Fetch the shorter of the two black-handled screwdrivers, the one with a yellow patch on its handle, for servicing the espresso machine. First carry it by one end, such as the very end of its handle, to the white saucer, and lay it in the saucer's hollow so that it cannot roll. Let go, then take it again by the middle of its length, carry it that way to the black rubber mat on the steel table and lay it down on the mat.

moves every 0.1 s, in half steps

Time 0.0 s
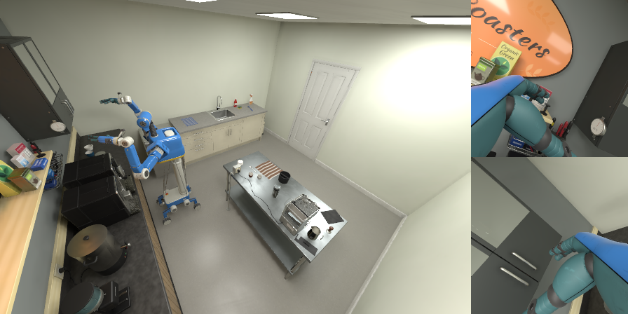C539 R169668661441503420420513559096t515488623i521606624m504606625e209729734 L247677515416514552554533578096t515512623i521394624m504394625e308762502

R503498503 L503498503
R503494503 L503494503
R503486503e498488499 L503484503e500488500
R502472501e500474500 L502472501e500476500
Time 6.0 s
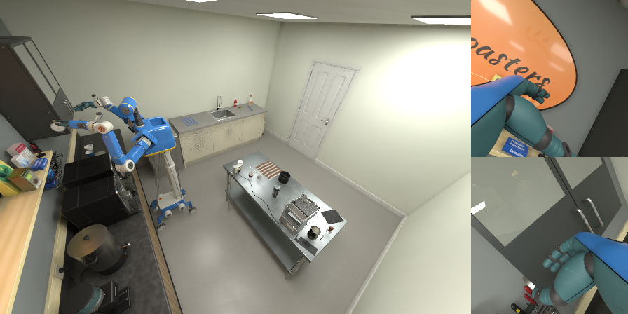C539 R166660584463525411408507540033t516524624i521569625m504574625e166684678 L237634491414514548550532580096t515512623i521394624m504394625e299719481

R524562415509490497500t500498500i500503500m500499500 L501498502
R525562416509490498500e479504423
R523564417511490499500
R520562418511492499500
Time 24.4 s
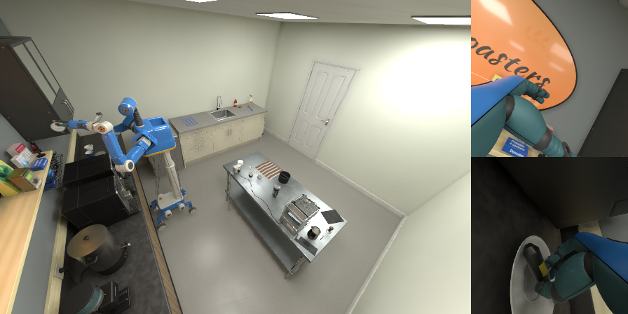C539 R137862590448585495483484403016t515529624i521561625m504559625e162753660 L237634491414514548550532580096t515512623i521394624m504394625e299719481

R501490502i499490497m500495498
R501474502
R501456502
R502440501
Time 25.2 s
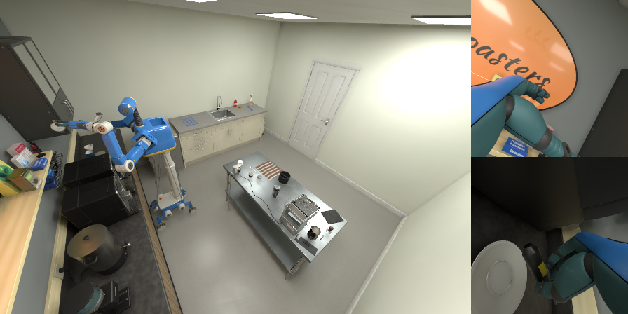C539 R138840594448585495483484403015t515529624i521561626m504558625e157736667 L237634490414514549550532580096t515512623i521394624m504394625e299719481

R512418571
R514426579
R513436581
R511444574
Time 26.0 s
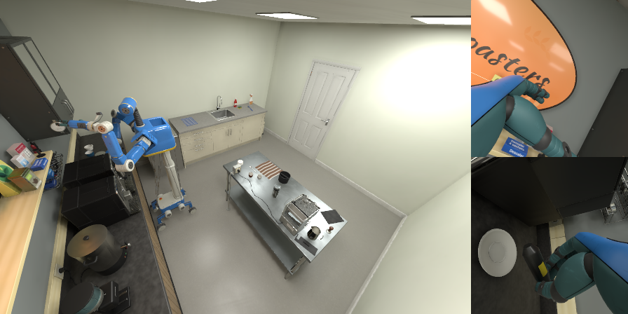C539 R142819618448585495483484403015t515529624i521561626m504558625e167715695 L237634491414514548550532580096t515512623i521394624m504394625e299719481

hold
R500498500
Rt502514496m500497499
hold
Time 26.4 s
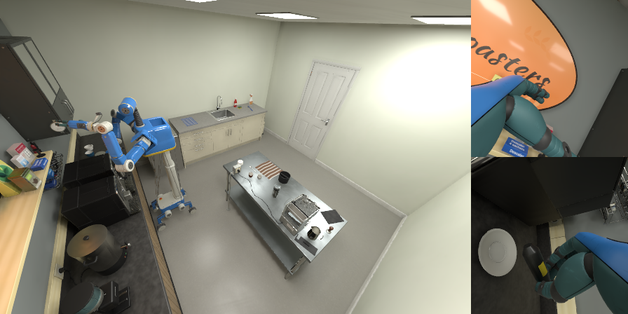C539 R142819618448585495483484403015t515529624i521561626m504559625e167714694 L236634491414514548550532580096t515512623i521394624m504394625e299719481

hold
hold
R503498503
hold
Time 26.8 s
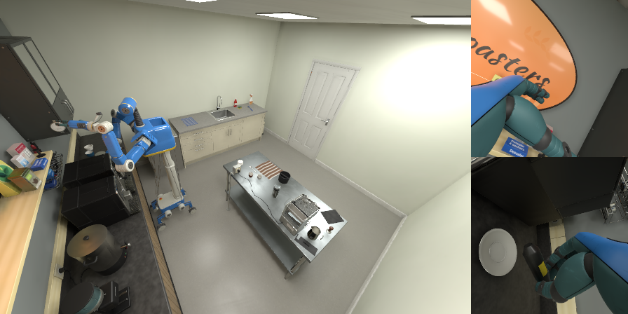C539 R142819618448585495483484403015t515529624i521561626m504559625e167715694 L237634491414514548550532580096t515512623i521394624m504394625e299719481

hold
hold
R502498501 B499500501
B496501503
B490502507
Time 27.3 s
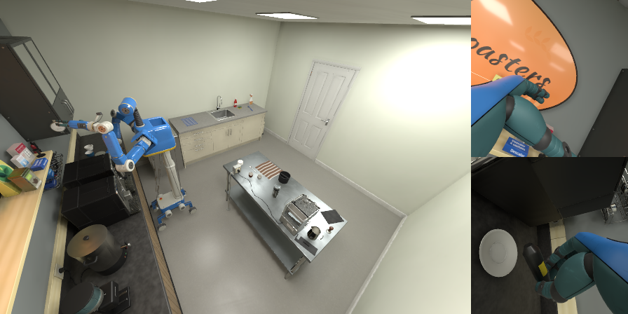C539 R142820618448585495484484403015t515529624i521561626m504559625e167715694 L237635491413514548550532580096t515512623i521394624m504394625e300719481

B485503510
R510492503500500500500 B480504514
R510492503 B475504518
B469505521
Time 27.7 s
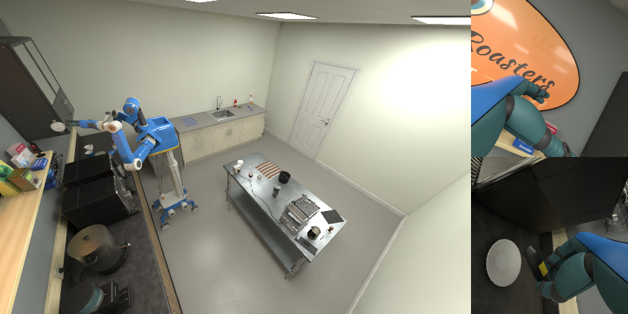C539 R151820615449586493488485402015t515529624i521561626m504559625e172714693 L252634493411514544546532583096t515512623i521394624m504394625e313719486

B465506524
B460506527
B456506530
B452507534
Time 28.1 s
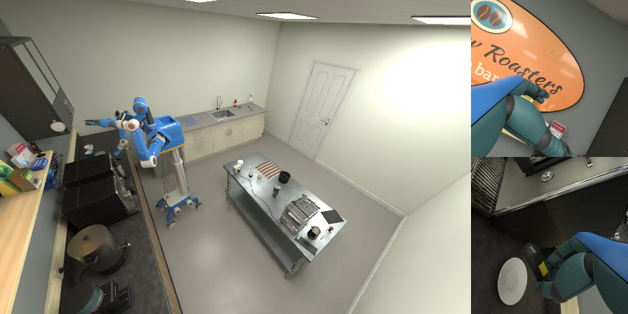C539 R168820612450586488496485401015t515529624i521561626m504559625e181714692 L279635499408514536539532586096t515512623i521394624m504394625e339719496

B448508537
B444508539
B441509540
B438509543
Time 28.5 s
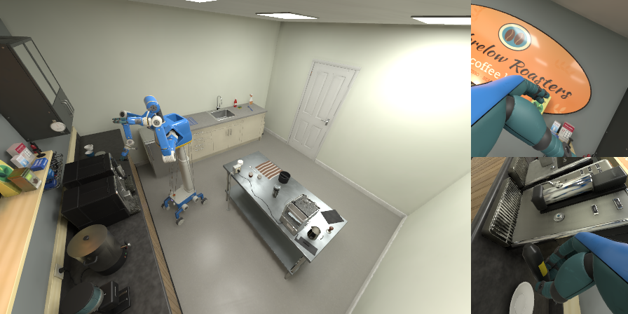C539 R191820610451586483508485402015t515529624i521561626m504559625e195714691 L315634511404514525528532590096t515512623i521394624m504394625e374719515

B435509546
B433509547
B431510548
B429510549
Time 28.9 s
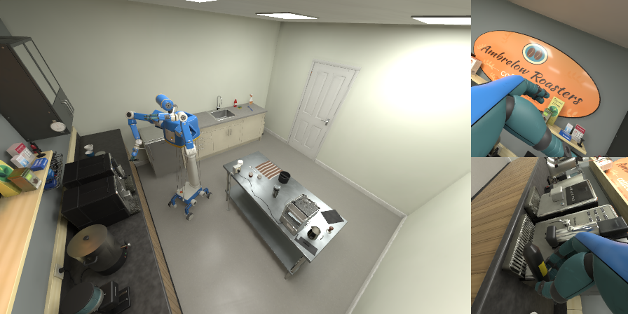C539 R220819611454586476522485404015t515529624i521561626m504559625e211714691 L357635531402514511515532593096t515512623i521394624m504394625e413719542

B428510550
B427510551
B426510551
B425510552
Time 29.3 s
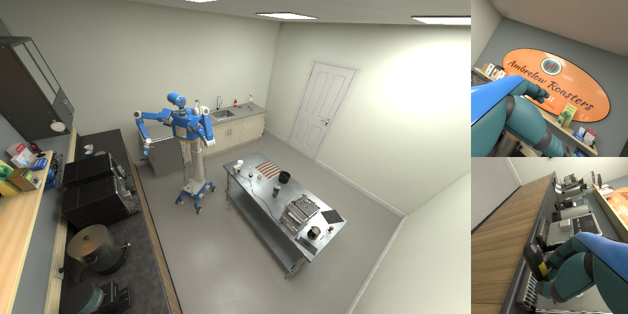C539 R250819617458586469537485408015t515529624i521561626m504559625e229714695 L398635559401514496500532595096t515512623i521394624m504394625e451719579

B425510552
B426510551
B427510551
B428510550
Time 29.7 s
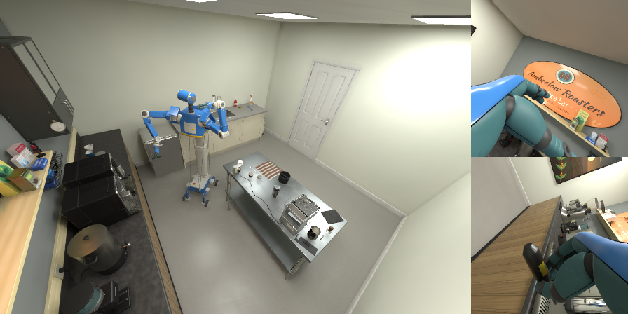C539 R279819628464586463551485415015t515529624i521561626m504559625e246715701 L434634593403514480486532594096t515512623i521394624m504394625e483719621

B429509549
B432509547
B435509546
B436509545
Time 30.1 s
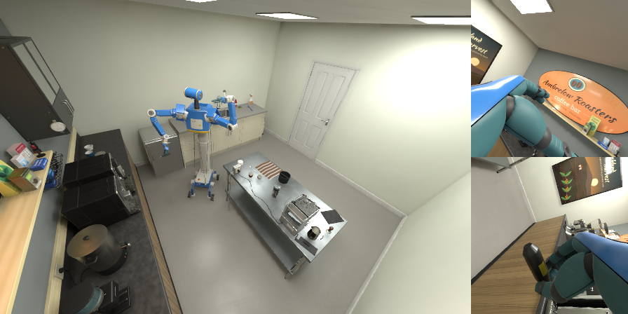C539 R303819642469586458562485423015t515529624i521561626m504559625e260715710 L462634629407514467473532591096t515512623i521394624m504394625e507719664

B439509543
B442509540
B445508538
B449507535
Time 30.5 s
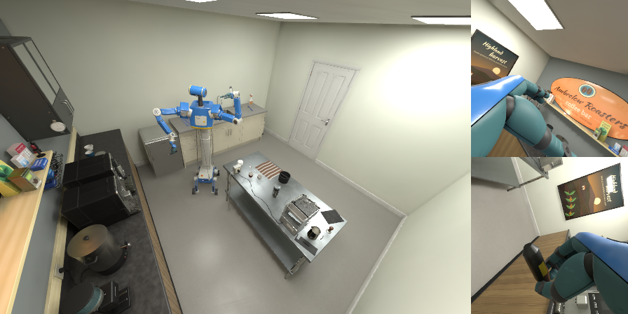C539 R322819656475585455571485431015t515529624i521561626m504559625e272715718 L481634663411514456462532587096t515512623i521394624m504394625e523719703

B454507532
Rt501513496i500489496 B457507530
B463506526
R496500499 B467505523
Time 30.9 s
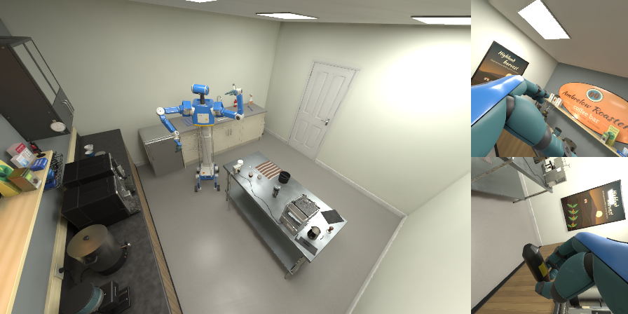C539 R335819667479585453576484437015t515529624i521561625m504559625e280715725 L492634688415514449455533583096t515512623i521394624m504394625e531719733

B472505520
B476504517
B482503513
B487502509
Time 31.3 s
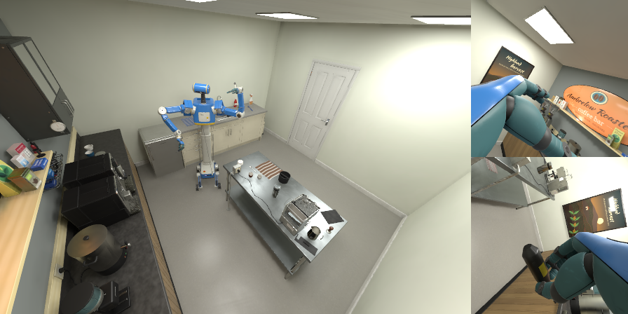C539 R341819674481585452579484441015t514529624i522561625m504558625e284715730 L498634701418514445451533581096t515512623i521394624m504394625e534719750

B492501506
B497501502
B500503501
B500507501
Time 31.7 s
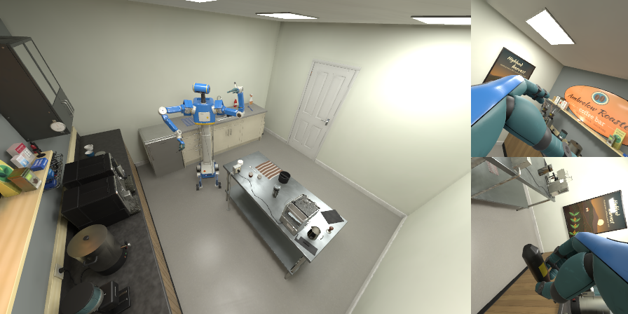C539 R342820674481586452580484442015t514529624i522560625m504558625e285715730 L498634703418514444450532581096t515512623i521394624m504394625e535719754

B500512503
B500517504
B500522505
B500526507
